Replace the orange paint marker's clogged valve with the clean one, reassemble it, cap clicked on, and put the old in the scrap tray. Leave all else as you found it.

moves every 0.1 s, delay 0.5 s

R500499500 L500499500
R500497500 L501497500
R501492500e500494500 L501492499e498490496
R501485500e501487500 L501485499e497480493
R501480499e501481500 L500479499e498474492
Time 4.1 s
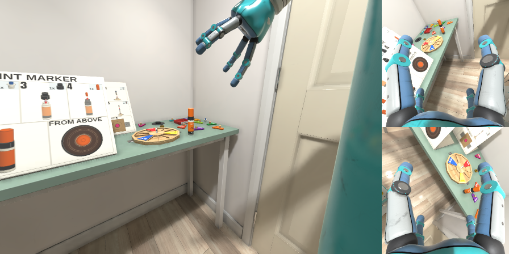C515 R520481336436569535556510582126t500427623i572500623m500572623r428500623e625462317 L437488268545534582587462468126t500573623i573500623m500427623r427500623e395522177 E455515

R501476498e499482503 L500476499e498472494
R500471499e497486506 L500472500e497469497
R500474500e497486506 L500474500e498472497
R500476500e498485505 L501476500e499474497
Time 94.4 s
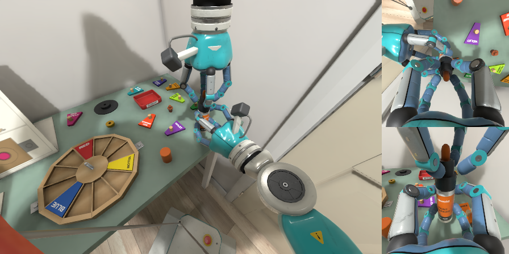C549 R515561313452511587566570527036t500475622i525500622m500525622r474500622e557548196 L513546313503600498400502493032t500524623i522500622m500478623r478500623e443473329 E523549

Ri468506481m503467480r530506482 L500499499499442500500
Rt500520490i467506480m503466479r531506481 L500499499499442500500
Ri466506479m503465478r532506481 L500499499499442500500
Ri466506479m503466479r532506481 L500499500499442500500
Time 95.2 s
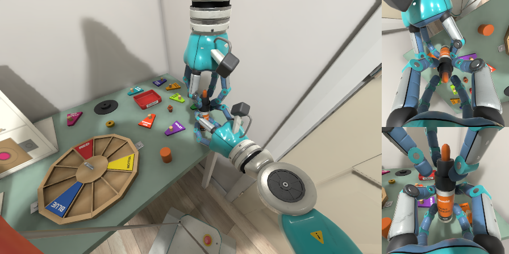C549 R516560313452511587566570527036t500475622i525500622m500525622r474500622e557548196 L512546313503600499463500407034t500524623i523500623m500477623r477500623e442477329 E523549

Ri467506480m503466480r531506481 L500499499499441500500
Ri466506479m503466479r531506481 L500499499499442500500
Ri467506480m503466480r531506481 L500499500499442501500e501505499
Ri468506481m503466480r531506481 L499499500499442501500
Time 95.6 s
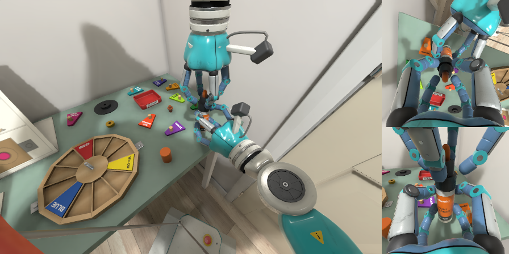C549 R516560313452511587566570527036t500475622i525500622m500525622r474500622e557548196 L512546313503600499546498411034t500524623i523500623m500477623r477500623e441481328 E523549

Ri468506481m503466480r531506481 L499499499499442500500
Ri467506480m503467480r531506481 L499499499499442500500
Ri467506480m503467480r531506481 L500499499499442500500
Ri467506480m503466480r531506481 L500499499499441501500
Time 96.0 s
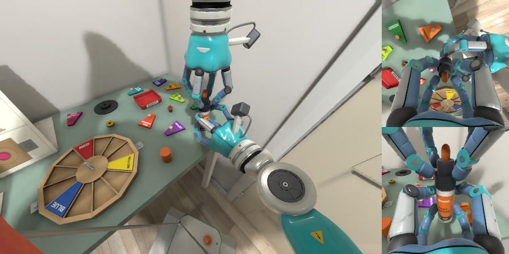C549 R516560313452511587566570527036t500475622i525500622m500525622r474500622e557548196 L512546313502600500597498477034t500524623i523500623m500477623r477500623e441484327 E523549

Ri467506480m503466479r531506481 L500499500499441501500
Ri467506480m503466480r531506481 L500499500499442500500
Ri467506480m503467480r531506481 L500499499499442500500
Ri467506480m503466480r531506481 L500499499499442500500
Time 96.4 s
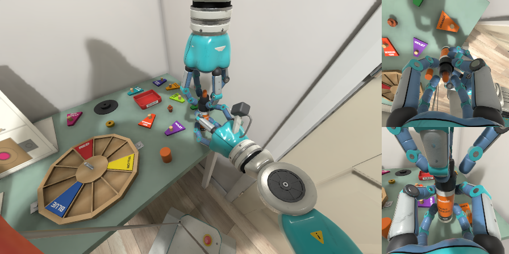C549 R516560313452511587566570527036t500475622i525500622m500525622r474500622e557548196 L512546313501600500581499559034t500524623i523500623m500477623r477500623e441488326 E523549

Ri467506480m503466480r531506481 L500499499499442501500
Ri467506480m503466480r531506481 L500499499499442501500
Ri467506480m503467480r531506481 L499499500499449500500
Ri467506480m503467480r531506481 L499499500500470500500
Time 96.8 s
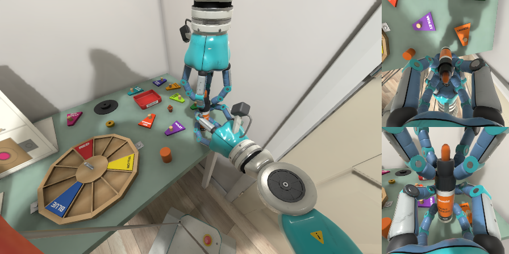C549 R516560313452511587566570527036t500475622i525500622m500525622r474500622e557548196 L512546313501600499508501600034t500524623i523500623m500477623r477500623e440494325 E523549

Ri467506479m503466479r531506481 L500499499500490500500
Ri467506480m503466479r531506481
Ri467506479m503466479r531506481
Ri467506480m503467480r532506481
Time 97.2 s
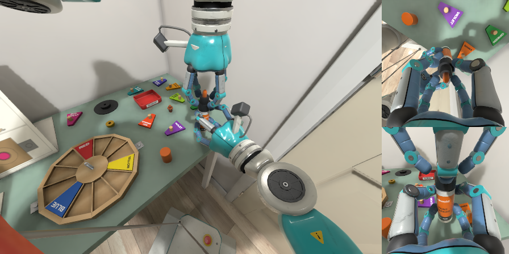C549 R515560313452511587566570527036t500475622i525500622m500525622r474500622e557548196 L512546313501600498431502572034t500524623i523500623m500477623r477500623e440499322 E523549

Ri467506480m503467480r532506481
Ri467506481m503466480r532506481
Ri467506481m503466480r531506481 L499499500
Ri467506480m503467480r531506481
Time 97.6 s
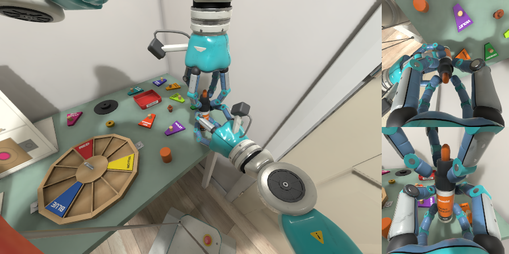C549 R516560313452511587566570527036t500475622i525500622m500525622r474500622e557548196 L512546313502600498420502559034t500524623i523500623m500477623r477500623e440500322 E523549

Ri467506480m503467480r531506481
Ri467506480m503466480r531506481 L500499499
Ri467506480m503466479r531506481 Lt500498500i498500500m500502500r501500500
Ri467506480m503466479r531506481 Lt500490500i490500500m500510500r510500500
Ri467506480m503467480r531506481 Lt500495498i493500497m500507497r507500497
Ri467506480m503467480r531506481 Lt500499500i499500500m500501500r501500500
Ri467506480m503467480r531506481 Lt500495500i496500500m500505500r504500500
Ri467506480m503466480r531506481 Lt500490496i487500494m500513494r513500494
Ri467506480m503466479r531506481 Lt500479488i472500482m500528482r528500482
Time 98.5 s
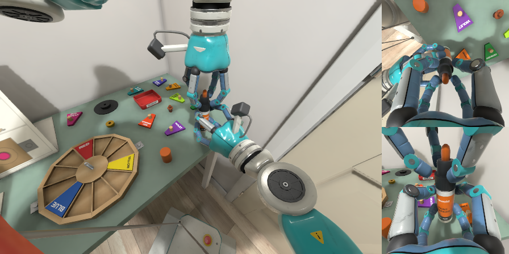C549 R516560313452511587566570527036t500475622i525500622m500525622r474500622e557548196 L512547313502600498420502559032t500523623i523500623m500477623r477500623e440500322 E523549

Ri467506480m503467480r531506481 Li473500482m500528481r528500482
Ri467506480m503467480r531506481 Lt500486492i478500486m500523486r523500486
Ri468506480m503467480r532506481 L500499500501517500500t500486491i476500485m500524484r524500485
Ri467506480m503466479r532506480 L500499500501540500500t500485491i476500484m500525484r525500484
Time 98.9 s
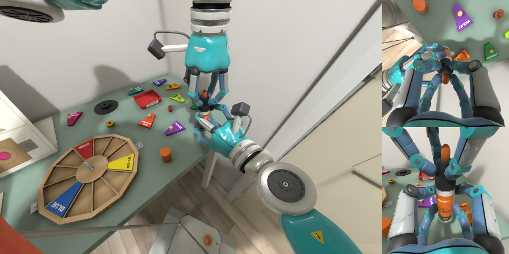C549 R516560313452511587566570527036t500475622i525500622m500525622r474500622e557548196 L512547313502600498420502559020t500516623i517500623m500483623r483500623e440500322 E523549

Ri468506481m503466479r532506481 L500499500501553500500i476500484m500526483r525500484
Ri468506481m503466479r532506481 L500499500502556500500t500484490i475500483r526500483
Ri468506481m503466479r532506480 L499499499502557499500i474500482m500527482
Ri468506481m503467480r532506481 L499498499501558499500r527500482
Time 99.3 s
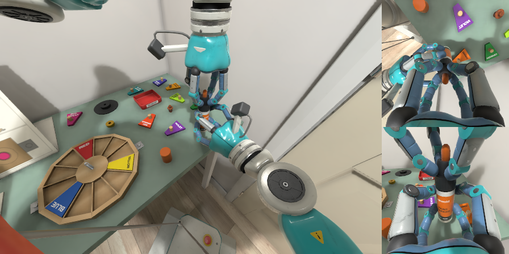C549 R515560313452511587566570528036t500475622i525500622m500525622r474500622e557548196 L512547313502600498421503562017t500514622i515500622m500484623r484500623e440499322 E523549

Ri467506479m503467480r532506480 L500498500501558500500t500483489i473500481m500528480r528500481
Ri467506479m503467480r532506480 L500499500502557500500
Ri467506480m503467480r532506480 L500499500502557499500t500482489i472500480m500529480r529500480
Ri467506480m503466479r532506480 L499499499502558499500t500482488i471500479m500530479r529500479
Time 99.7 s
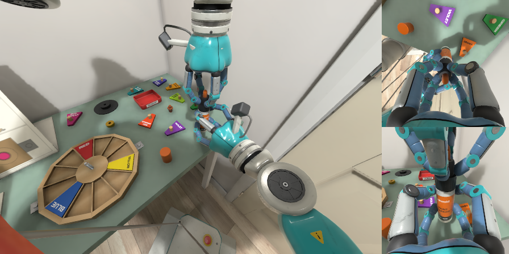C549 R516560313452511587566570528036t500475622i525500621m500525622r474500622e557548197 L512547313501600499486501599016t500513622i515500622m500484623r484500622e440494325 E523549

R500499499499500500500i467506480m503466479r532506480 L499499499502558499500t500481487i470500477m500531477r531500477
Ri466506479m503467480r532506480 L500498500502557500500t500480487i469500477m500532476
Ri466506479m503467481r532506480 L500498500502557500500t500480486i469500476r532500476
Ri467506479m503467480r532506480 L499498500501557499500
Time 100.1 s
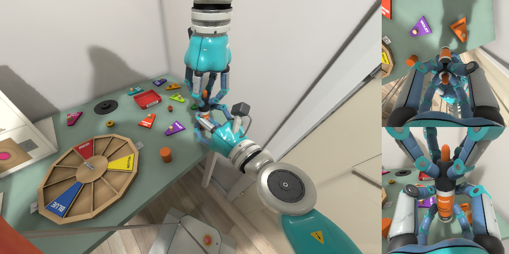C549 R515560313452511587566570528036t500475622i525500621m500525622r474500622e557548196 L512547313502600499565500576016t500513621i515500622m500484623r484500622e440489326 E523549

Ri467506480m503467480r532506480 L499498500501558499500
Ri466506479m503467480r532506480 L499499500502558499500i468500475m500533475
Ri466506479m503467480r532506480 L500498499502557499500t500480486
Ri466506479m503467480r532506480 L500498499501557499500
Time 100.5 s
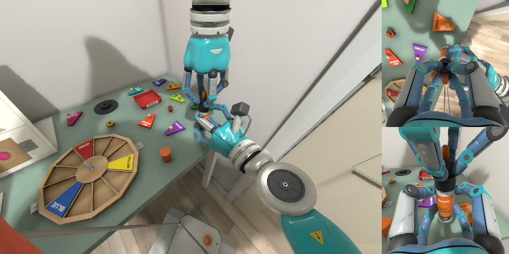C549 R515560313452511587566570527036t500475622i525500621m500525622r474500622e556548196 L512547313502600499600498502016t500513621i515500622m500484623r484500622e441484327 E523549

Ri467506480m503466480r532506481 L500498500501558499500
Ri467506480m503466479r532506480 L500498500501557500500
Ri467506480m503466479r532506480 L500498500501547500500
Ri468506481m503466479r532506480 L500498499501534500500
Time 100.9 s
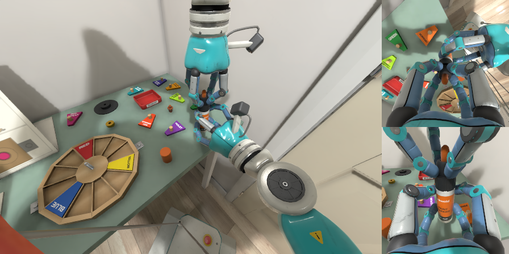C549 R515560313452512587566570527036t500475622i525500621m500525622r474500622e556548196 L512547313503600499567497426015t500513621i515500622m500484623r484500622e441480328 E523549

Ri469506481m503466479r532506480 L499498499501526500500
Ri468506481m503466479r532506480 L499498500500523500500
Ri468506481m503466480r532506481 L499498500500523500500
Ri468506481m503466479r532506480 L500498500500523500500
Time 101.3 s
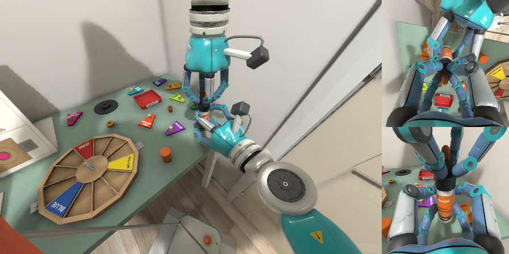C549 R516560313452512587566570527036t500475622i525500621m500525622r474500622e556548196 L512547313503600498491498400015t500513621i515500622m500484623r484500622e442477329 E523549

Ri468506481m503466479r532506480 L500498500501519500500
Ri468506481m503467480r532506480 L500498499501512500500
Ri468506481m503467480r532506480 L500498499500509500500
R500498499500500500500i468506481m503467480r532506480 L500499500500498500500
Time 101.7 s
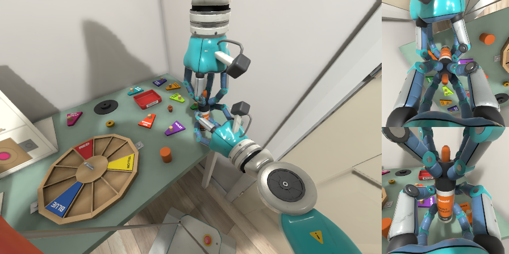C549 R516560313452512587566571527036t500475622i525500621m500525621r474500622e556548196 L512547313503600498454499411015t500513621i515500622m500484623r484500622e442476329 E523549

Ri468506482m503467480r532506481 L500499500500495500500
Ri468506481m503467480r532506480
Ri467506480m503468482r532506481
Ri466506479m503468481r532506481
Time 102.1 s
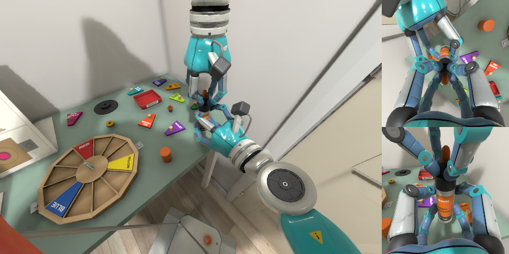C549 R516560313452512587566571526036t500475622i525500621m500525621r474500622e556548196 L512547313503600498435501424015t500513621i515500622m500484623r484500622e442476329 E523549

Ri467506480m503467480r531506481 Lt500481487i469500477m500532476r531500477
Ri468506481m503467480r531506481 Lt500489493i479500486m500522485r522500486
Ri468506481m503467480r531506481 Lt500503500i497500497m500504496r504500497
Ri467506480m503467480r531506481 Lt500512502i510500501m500491500r491500501
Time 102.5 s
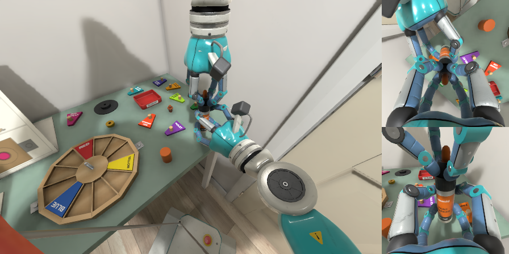C549 R516560313452512587566571526036t500475622i525500622m500525621r474500622e555548196 L512547313503600498437501423015t500513621i515500622m500484623r484500622e442476329 E523549

Ri467506479m503468481r531506481 Lt500514502i512500501m500489500r489500501
Ri467506480m503468482r531506481 Lt500512502i513500502m500487502r487500502
Ri467506480m503468481r531506481 Lt500505501i507500501m500494501r494500501
Ri467506480m503467480r531506481 Li502500500
Ri467506480m503467480r531506481 L499496499t500499500
R500499500i467506480m503468481r531506481 L499489499i499500500
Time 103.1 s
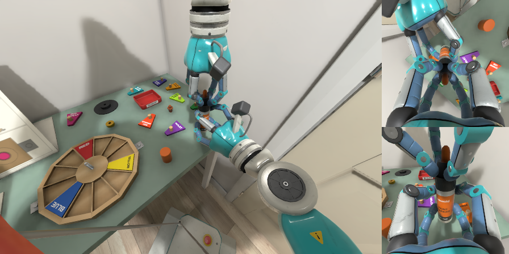C549 R516560313452512587566571526036t500475622i525500622m500525622r474500622e555548196 L512547313503600498437501423024t500519622i518500622m500482622r482500622e442476329 E523549

Ri467506480m503468481r531506481 L499481500
Ri467506480m503468481r531506481 L499476500
Ri467506480m503467481r531506481 L497474497
Ri467506480m503467481r531506481 L487474490
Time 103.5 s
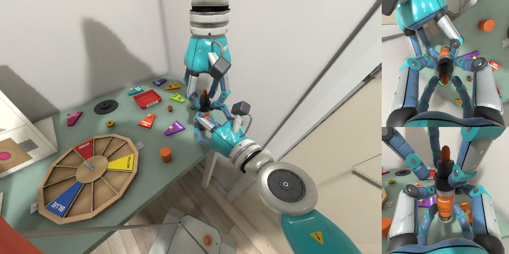C549 R516560313452512587566571526036t500475622i525500622m500525622r474500622e555548196 L512547313503600498437501423041t500527623i527500623m500473623r473500623e442476329 E523549

Ri467506480m503467481r531506481 L476480481500500501500
Ri467506480m503468481r531506481 L467502473501500501500
Ri467506480m503468481r531506481 L463525470
Ri467506480m503467481r531506481 L467543473500500502500
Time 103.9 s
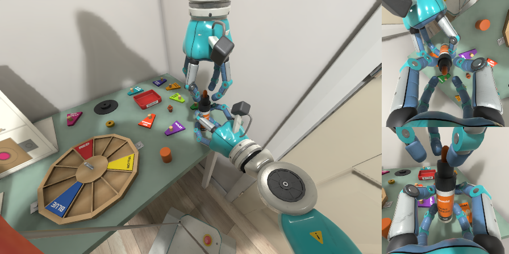C549 R516560313452512587566571526036t500475622i525500622m500525622r474500622e556548196 L512539313503600498437501423040t500527623i526500623m500473623r473500623e441471329 E523549

Ri467506480m503467480r531506481 L473551477
Ri467506480m503467480r531506481 L479553481501500501500
Ri467506480m503468481r531506481 L483549485501500501500
Ri467506480m503468481r531506481 L489537491
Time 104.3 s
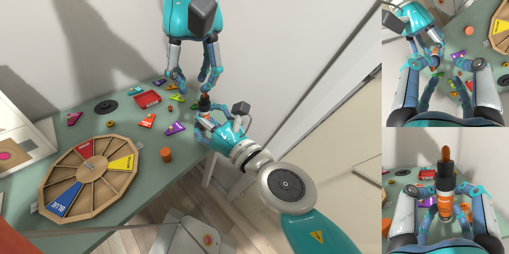C549 R516560313452512587566571526036t500475622i525500622m500525622r474500622e556548196 L501537305502600499437501423040t500526623i526500623m500473623r473500623e432470329 E523549

Ri467506480m503467481r531506481 L494523495
Ri467506480m503467480r531506481 L498511498
Ri467506480m503467480r531506481
Ri467506480m503468481r531506481
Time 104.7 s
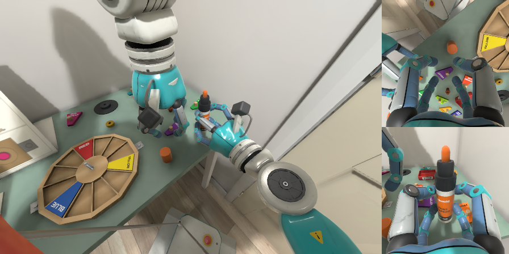C549 R516560313452512587566571526036t500475622i525500622m500525622r474500622e556548196 L490558295500600500437500422040t500526623i526500623m500473623r473500623e428485327 E523549

Ri467506480m503468481r531506481
Ri467506480m503467481r531506481
Ri467506480m503467480r531506481
Ri467506480m503467480r531506481 L500503500
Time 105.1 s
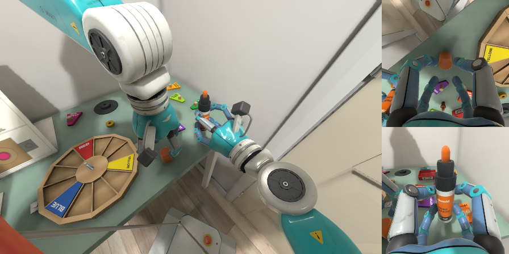C549 R516560313452512587566571526036t500475622i525500622m500525622r474500622e556548196 L488567294500600500437500422040t500526623i526500623m500473623r473500623e428490325 E523549

Ri467506480m503468481r531506481 L500510500
Ri467506480m503468481r531506481 L499515499
Ri467506480m503467481r531506481 L499517499
Ri467506480m503467480r531506481 L500517499
Ri467506480m503467480r531506481 L500515499
Ri467506480m503468481r531506481 L500510499
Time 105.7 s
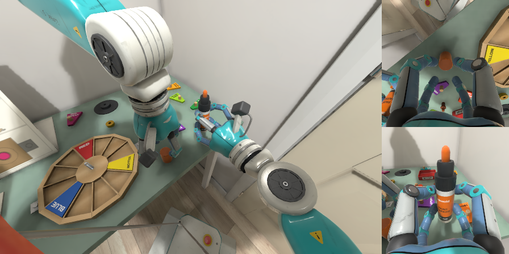C549 R516560313452512587566571526036t500475622i525500622m500525622r474500622e556548196 L488570294500600500437500422040t500526623i526500623m500473623r473500623e428491325 E523549

Ri467506480m503468481r531506481
Ri467506480m503467481r531506481
Ri467506480m503467480r531507481
Ri467506480m503467480r531507481 Lt500499500i499500500m500501500r501500500
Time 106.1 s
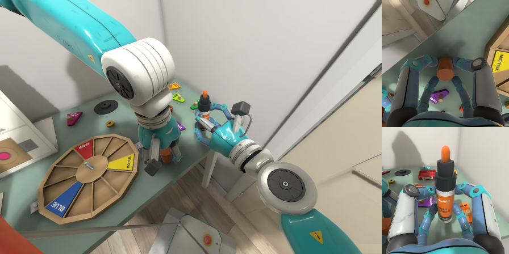C549 R516560313452512587566571526036t500475622i525500622m500525622r474500622e556548196 L488577294500600500437500422040t500526623i526500623m500473623r473500623e429495324 E523549

Ri467506480m503468481r531507481 Lt500491500i491500500m500509500r510500500
Ri467506480m503468481r531507481 Lt500495499i495500499m500505499r506500499
Ri467506480m503467480r531507481 Lt500487494i481500491m500519491r520500491
Ri467506480m503467480r531507481 Lt500495500i495500500m500505500r506500500
Ri467506480m503467480r531507481 Lt500501501i501500501m500498501r499500501
Ri467506480m503468481r531507481 Lt500491496i486500493m500513494r515500493
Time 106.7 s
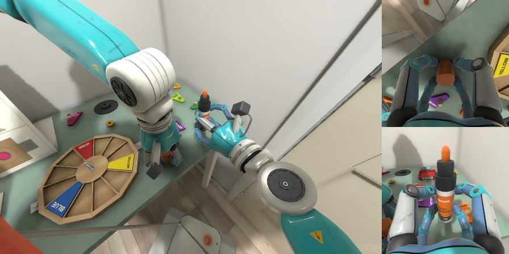C549 R516560313452512587566571526036t500475622i525500622m500525622r474500622e556548196 L488578294500600500437500422039t500526623i526500623m500474623r474500623e429496323 E523549

Ri467506480m503468481r531507481 Lt500480487i470500479m500529480r530500479
Ri467506480m503467480r531507481 Lt500475482i464500471m500535472r536500470
Ri467506480m503467480r531507481 L500493500t500476484i466500474m500534475r535500473
Ri467506480m503467480r531507481 L500484499
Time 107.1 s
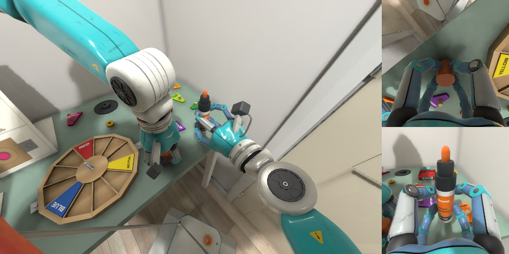C549 R516560313452512587566571526036t500475622i525500622m500525622r474500622e556548196 L488578294500600500437500422024t500519622i519500622m500481622r481500623e429496323 E523549

Ri467506480m503468481r531507481 L502469498t500477485m500533476
Ri467506480m503468481r531507481 L504455495
Ri467506480m503467480r531507481 L507444493499500500500
Ri467506480m503467480r531507481 L510438492499500499500
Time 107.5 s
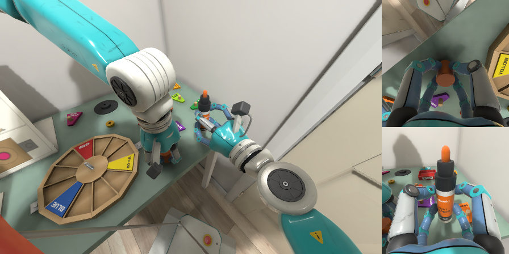C549 R516560313452512587566571526036t500475622i525500622m500525622r474500622e556548196 L488578294500600500437500422021t500517621i517500621m500483621r483500621e429496323 E523549

Ri467506480m503467480r531507481 L515438499499500499500
Ri467506480m503468481r531507481 L520441509
Ri467506480m503468481r531507481 L528452523499500500500
Ri467506480m503467480r531507481 L534467537
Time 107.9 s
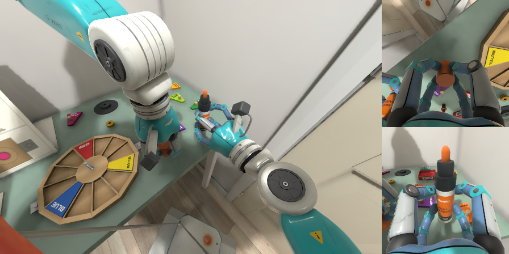C549 R516560313452512587566571526036t500475622i525500622m500525622r474500622e556548196 L489563292500600500437500422021t500517621i517500621m500483621r483500621e430486327 E523549

Ri467506480m503467480r531507481 L534483543499500500500
Ri467506480m503467480r531507481 L531495542499500499500
Ri467506480m503468481r531507481 L523506531
Ri467506480m503468481r531507481 L512513515e510507499
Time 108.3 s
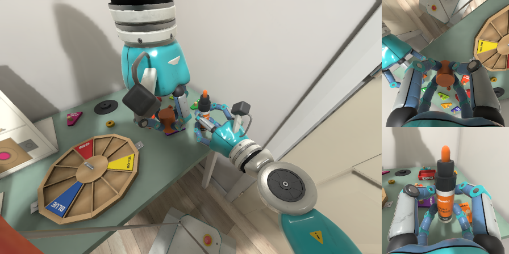C549 R516560313452512587566571526036t500475622i525500622m500525622r474500622e556548196 L496538294501600499437500423021t500517621i517500621m500483621r483500621e434471329 E523549

Ri467506480m503467480r531507481 L503516504e506508499
Ri467506480m503467480r531507481 L500515500e501506500
Ri467506480m503467480r531507481 L500510499e500505500
Ri467506480m503468481r531507481 L500503499
